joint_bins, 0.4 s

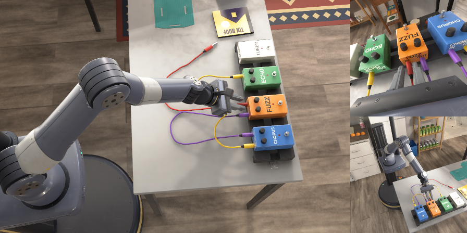R joints -19 59 74 82 -19 115, 733 150 63, 79 -8 -61, -11 -99 -1, 23. Torso joints 482. Base. Camera 447 -308 1162, 5 38 -92, 98 -18 -2

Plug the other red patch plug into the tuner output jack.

124 111 142 131 129 124 54 128 128 128 128
